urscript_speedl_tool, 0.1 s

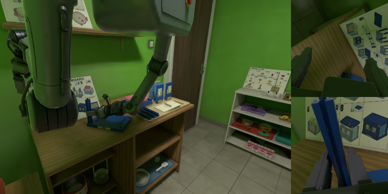R -343 405 852, -94 24 26, 27 1 96, 30. L -506 167 633, -37 86 34, -1 -37 93, 94. Base. Camera 500, 1 33 94, 100 -2 0

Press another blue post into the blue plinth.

speedl(in_tool([0.000, 0.000, 0.000, 0.00, 0.00, 0.00]), a=5) # right
rq_move(157) # right
speedl(in_tool([0.000, 0.000, 0.000, 0.00, 0.00, 0.00]), a=5) # left
rq_move(0) # left
set_base([0.000, 0.000, 0.00])
